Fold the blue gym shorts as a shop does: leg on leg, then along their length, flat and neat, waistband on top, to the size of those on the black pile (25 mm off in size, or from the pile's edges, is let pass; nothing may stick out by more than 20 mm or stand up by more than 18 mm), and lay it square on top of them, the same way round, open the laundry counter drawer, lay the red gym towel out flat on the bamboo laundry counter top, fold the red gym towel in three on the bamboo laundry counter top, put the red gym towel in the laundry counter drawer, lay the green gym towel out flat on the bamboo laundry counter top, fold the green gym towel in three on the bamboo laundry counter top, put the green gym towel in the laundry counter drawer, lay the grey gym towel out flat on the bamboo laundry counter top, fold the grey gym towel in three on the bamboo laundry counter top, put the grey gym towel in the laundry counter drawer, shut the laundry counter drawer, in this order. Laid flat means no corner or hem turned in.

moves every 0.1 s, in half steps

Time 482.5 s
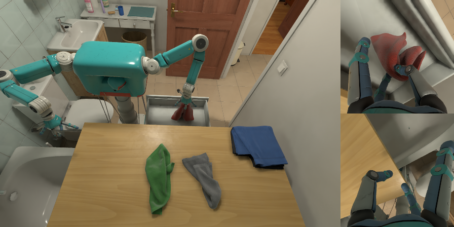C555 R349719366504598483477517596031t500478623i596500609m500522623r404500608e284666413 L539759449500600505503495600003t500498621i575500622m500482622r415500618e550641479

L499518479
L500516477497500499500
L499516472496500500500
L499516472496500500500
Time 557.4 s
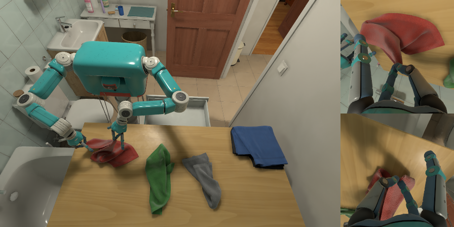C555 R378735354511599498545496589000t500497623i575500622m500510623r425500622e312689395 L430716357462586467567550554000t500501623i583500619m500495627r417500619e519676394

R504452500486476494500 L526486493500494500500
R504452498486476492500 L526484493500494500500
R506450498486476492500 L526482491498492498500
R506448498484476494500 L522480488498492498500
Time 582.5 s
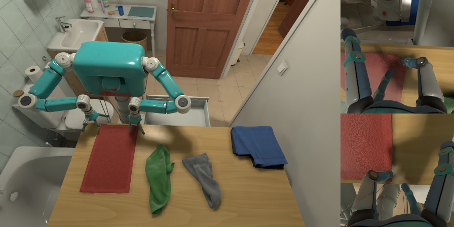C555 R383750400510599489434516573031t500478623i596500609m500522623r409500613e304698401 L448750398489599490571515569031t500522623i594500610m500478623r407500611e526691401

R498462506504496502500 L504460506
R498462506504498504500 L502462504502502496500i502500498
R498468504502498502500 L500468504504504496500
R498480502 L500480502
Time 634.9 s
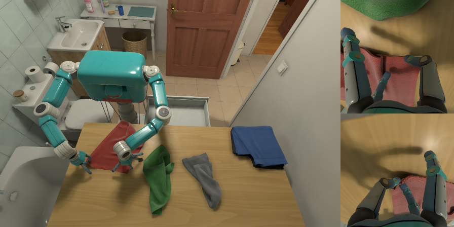C555 R383752332512599502580489559002t500500621i575500622m500515622r425500622e330701388 L445751333498600502557503418046t500528623i595500610m500469624r404500609e497698385

L506474484508486502500m500503499
L504482490504490502500
hold
hold
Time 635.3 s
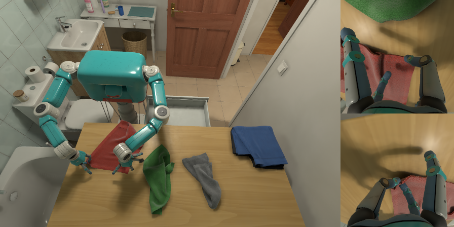C555 R383752332512599502580489559002t500500621i575500622m500515622r425500622e330700388 L446749331496600505562506421043t500528623i595500609m500472623r404500609e495696384

L500496502500500500500
hold
Li501500499m500502500
L498498494500502500500t500497499m500506498
L494500484500506500500t500500501m500501500
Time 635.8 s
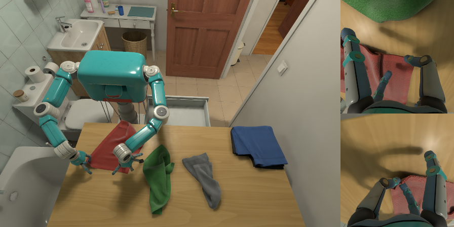C555 R383752332512599502580489559002t500500621i575500622m500515622r425500622e330700388 L446749329496600505561507421039t500527622i595500610m500475622r404500609e494696384

L493504474500508500500t500495499i501500499m500508498
L493506470500508500500t500500501i502500498m500498501
L493504470500508500500
L495502474500508500500
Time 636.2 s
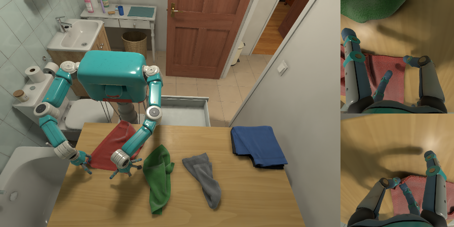C555 R383752332512599502580489559002t500500621i575500622m500515622r425500622e330701388 L444750323496600506556507417038t500526623i595500610m500475623r404500609e484695383

L496502484
hold
hold
L500504500498496500500
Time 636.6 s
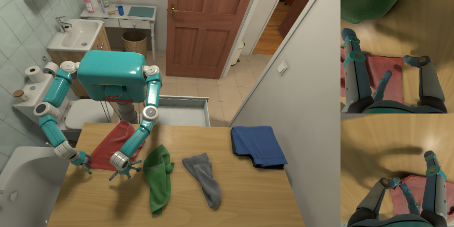C555 R383752332512599502580489559002t500500621i575500622m500515622r425500622e330701388 L444751321496600506555507417040t500527623i595500610m500473623r404500609e479695382

L500512498498492500500
L500516498500490500500
L500514498500490500500
hold
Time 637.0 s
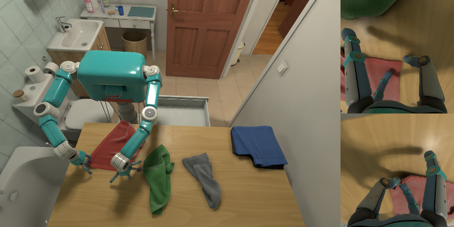C555 R383752332512599502580489559002t500500621i575500622m500515622r425500622e330701388 L444755320496600506560507421040t500527623i595500610m500473623r404500609e478697383

L500500502
hold
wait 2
L500500502
L500502502
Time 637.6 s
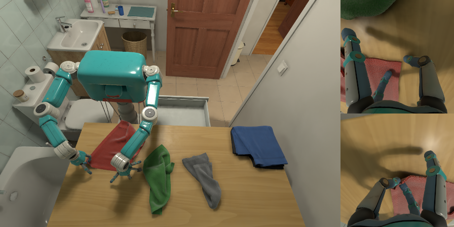C555 R383752332512599502580489559002t500500621i575500622m500515622r425500622e330700388 L444755320496600505560507421040t500527623i595500610m500473623r404500609e478697383

L500504502
L500504502
L500504502
L500504504
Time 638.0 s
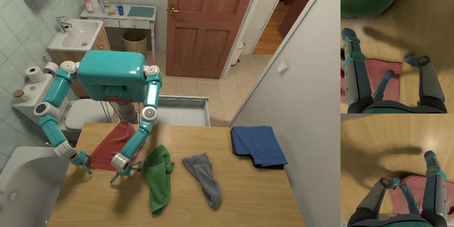C555 R383752332512599502580489559002t500500621i575500622m500515622r425500622e330700388 L444756320496600505560506421040t500526623i595500610m500473623r404500609e478698383

L500504504
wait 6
Lt500495500m500505500
hold
Lt500495500m500505500
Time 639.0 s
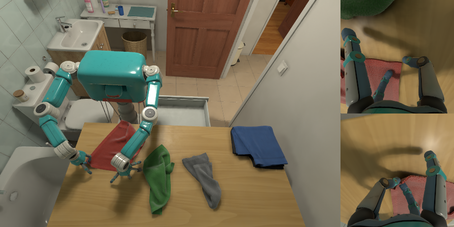C555 R383752332512599502580489559002t500500621i575500622m500515622r425500622e330701388 L444756320496600505560506421033t500523623i595500610m500476623r404500609e478698383

Lt500495500m500505500
Lt500495500m500505500
Lt500495500m500505500
L502504502t500495500m500505500
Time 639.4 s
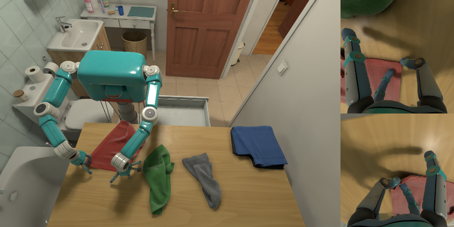C555 R383752332512599502580489559002t500500621i575500622m500515622r425500622e330701388 L443756321496600505560507421024t500518623i595500610m500480623r404500609e478698383

Lt500495500m500505500
Lt500495500m500505500
Lt500495500m500499500
Lt500495500m500499500
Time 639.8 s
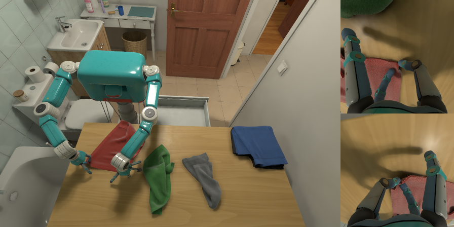C555 R383752332512599502580489559002t500500621i575500622m500515622r425500622e330701388 L443756321496600505560507421017t500512623i595500610m500482623r404500609e478698383

Lt500495500
Lt500495500
L502504502t500495500
Lt500495500
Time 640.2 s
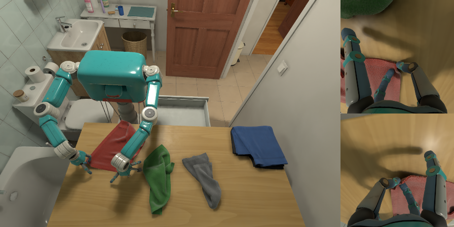C555 R383752332512599502580489559002t500500621i575500622m500515622r425500622e330701388 L443756321496600505560507421011t500506623i595500610m500481623r404500609e478698383

Lt500495500
L502506502t500495500
hold
L502504502t500492495i500500499m500513495r501500501
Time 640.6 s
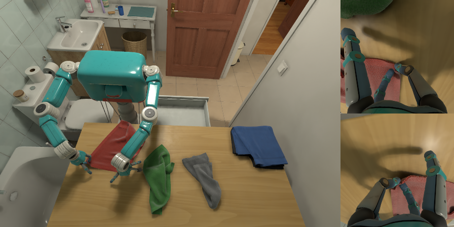C555 R383752332512599502580489559002t500500621i575500622m500515622r425500622e330701388 L443756321496600505560507421006t500501623i595500610m500481623r404500609e478698383

Lt500485488i498500502m500524487r503500503
Lt500481483i495500504m500531480r506500505
Lt500482485i494500504m500528482r506500505
L504504500i494500504r506500504
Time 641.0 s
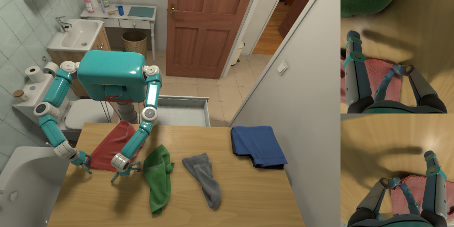C555 R383752332512599502580489559002t500500621i575500622m500515622r425500622e330701388 L443756321496600505560507421000t500499621i589500615m500485621r409500613e478698383

Li494500504r505500504
Li494500504r505500504
Li494500503r506500504
Li494500503r503500502
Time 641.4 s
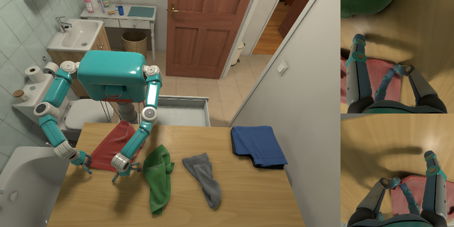C555 R383752332512599502580489559002t500500621i575500622m500515622r425500622e330701388 L443757321496600505560507420000t500499621i581500619m500485621r416500618e478698383

Li495500503
Li495500503r502500501
hold
Li498500501
Lr502500501
Lr502500501
Lr502500501
L502504500r502500501
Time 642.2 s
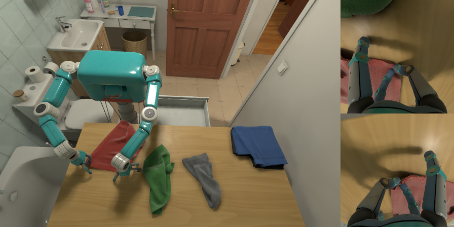C555 R383752332512599502580489559002t500500621i575500622m500515622r425500622e330701388 L443757321496600505560507420000t500499621i577500622m500485621r420500620e478698383

Lr502500501
Lr502500501
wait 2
Lr501500500
hold
Lr501500500
Lr502500501
L504502502
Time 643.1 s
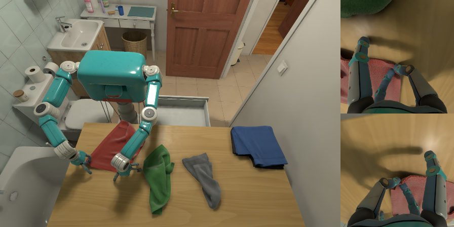C555 R383752332512599502580489559002t500500621i575500622m500515622r425500622e330701388 L443757321496600505560507420000t500499621i577500622m500485621r423500621e477698383

R500496500 L502498502
R500494500 L502494504
R502492502 L502488504
R502490502 L502484504
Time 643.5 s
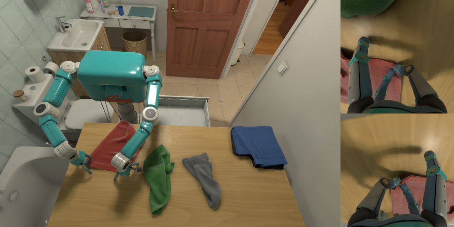C555 R384752332512599502580489559002t500500621i575500622m500515622r425500622e331700388 L444756321496600505560507421000t500499621i577500622m500485621r424500622e479698383

R500490502 L498480506
R500492502 L498482506
R502492502 L500482506
R502492502 L500484504
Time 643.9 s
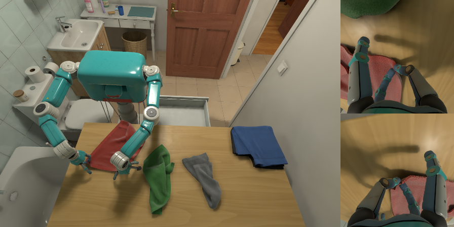C555 R384750332512599502580489559002t500500621i575500622m500515622r425500622e331700388 L443752322496600505560507421000t500499621i577500622m500485621r424500622e481696383

R502494502 L498484504
R500494502 L498488504
hold
hold
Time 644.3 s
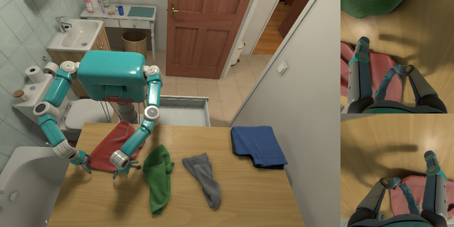C555 R384750332512599502580489559002t500500621i575500622m500515622r425500622e331699387 L443750322496600505560507421000t500499621i577500622m500485621r424500622e481695383

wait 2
R500492502 L500492502
R500478502e506498504 L500478502e500478502
R500460502e510492506 L500460502e498458504
R500450502498500500500e512484506 L500446502e496448504
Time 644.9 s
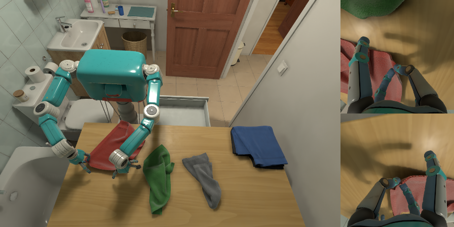C555 R384745332512599502580489559002t500500621i575500622m500515622r425500622e332698388 L443746322496600505560506421000t500499621i577500622m500485621r424500622e481690383

R500452502e512482506 L500452504e496452504
R500456502e512478506 L500458502e494456504
R500460502e512474506 L500460500e492456504
R500466502e514476506 L500466502e492460504
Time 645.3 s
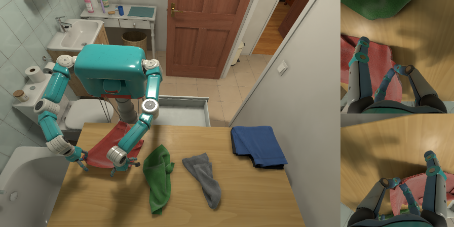C555 R384735332512599501580489559002t500500621i575500622m500515622r425500622e334693389 L443736322496600505560507421000t500499621i577500622m500485621r424500622e480680383

R500482502e512490506 L500480502e494474502
Re508502502
hold
R500496502
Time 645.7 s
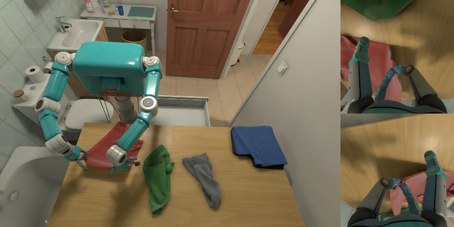C555 R384734332512599502580489559002t500500621i575500622m500515622r425500622e336692390 L443735322496600506560507421000t500499621i577500622m500485621r424500622e478677384

R500494504500500500500
hold
hold
hold
E499489
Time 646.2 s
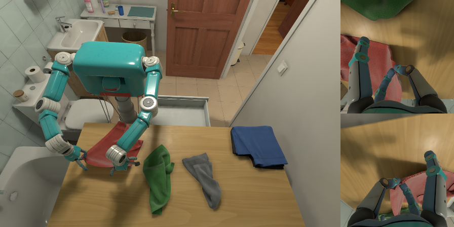C555 R384734332512599502580489559002t500500621i575500622m500515622r425500622e335692390 L443734322496600505560507421000t500499621i577500622m500485621r424500622e478676384

E499466
E500439
E500423
E500428
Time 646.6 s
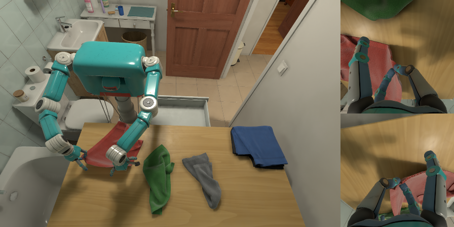C555 R384734332512599502580489559002t500500621i575500622m500515622r425500622e335692390 L443734322496600505560507421000t500499621i577500622m500485621r424500622e478676384

E500452
hold
hold
hold
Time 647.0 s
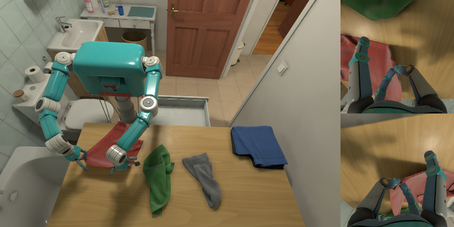C555 R384734332512599502580489559002t500500621i575500622m500515622r425500622e335692390 L443734322496600505560507421000t500499621i577500622m500485621r424500622e479676384

hold
hold
hold
R500488504498494502500 L500488508496506500500
R500478508494486504500 L500478514494510500500
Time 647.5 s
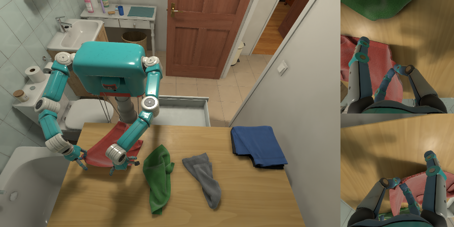C555 R384732333511599501578491562002t500500621i575500622m500515622r425500622e335692390 L443733323496600504558505419000t500499621i577500622m500485621r424500622e480676384

R502472508492482506500 L502472518492512498500
R500472508490482506500 L500472520490514498500
R500470508490480506500 L500470518490516498500
R500470508492478506500 L502468516490516498500
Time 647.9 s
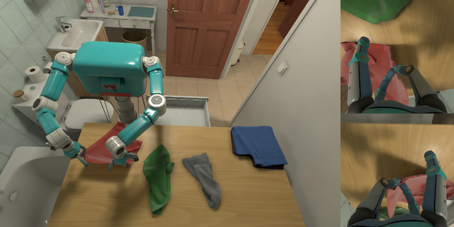C555 R384727334507600495568499573002t500500621i575500622m500515622r425500622e333690390 L443727326498600497549498413000t500499621i577500622m500485621r424500622e489672384

R500466506490478506500 L502464516490518498500
R500464506490478506500 L502462516490518498500
R500460506488476508500 L500460516488520498500
R500460504488476508500 L500460514488520496500
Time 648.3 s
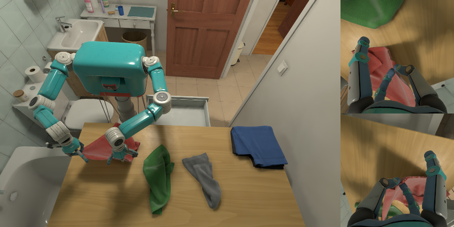C555 R384719335504599488554509584001t500500621i575500622m500515622r425500622e331687389 L443720329499599488536490407000t500499621i577500622m500486621r424500622e496668385

R500458504488476508500 L500458512488520496500
R500456504488474508500 L500454512488520498500
R500454504488472508500 L500452510488520498500
R500450502488472508500 L502450506486522496500
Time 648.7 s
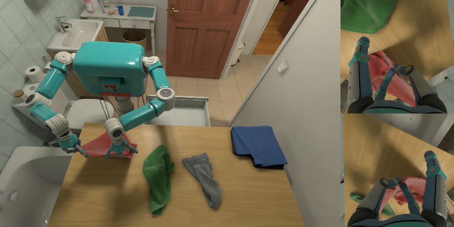C555 R384710335501598479536519591001t500500621i575500622m500515622r425500622e329682389 L443710331499598479521480404000t500499621i577500622m500486621r424500622e500663387

R500450502486474506500 L502450504484522496500
R500448500484478504500 L500448502484520498500
R500444498484478504500 L500444500484518500500
R500442496484478506500 L500442498484518500500
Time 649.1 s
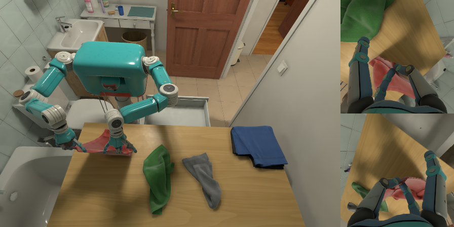C555 R384699334503595468518531593001t500500621i575500622m500515622r425500622e326676389 L444699330497595468506468405000t500499621i577500622m500486621r424500622e504657389

R498440492482480504500 L502440494482518500500
R498440488482480504500 L500438494482518500500
R498436486482478504500 L500438492482518500500
R498436484482478504500 L500438490482520500500
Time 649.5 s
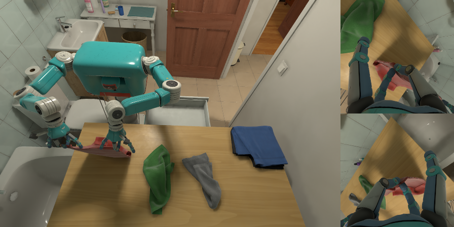C555 R384686330506590456502544590001t500500621i575500622m500515622r425500622e325670389 L443686328492589456493455411000t500499622i577500622m500486621r424500622e507652391

R498436484482478504500 L502438488482520500500
R498438482482480504500 L502436488482518500500
R498440482482480504500 L500438488482518500500
R498440482482480504500 L502440486482516500500
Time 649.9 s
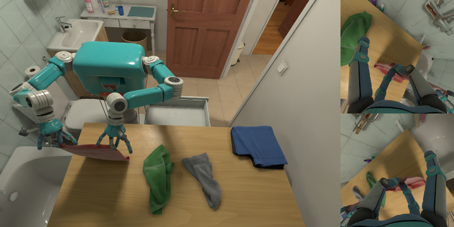C555 R384673326512583446487556582001t500500621i575500622m500514622r425500622e324664390 L443673324485583446481444419000t500500622i577500622m500486621r424500622e509648393

R498442484484484502500 L502444486484514502500
R498444484484488500500 L500444486484512504500
R498446484484490498500 L500446486486508504500
R496448484484492496500 L502448484486508504500
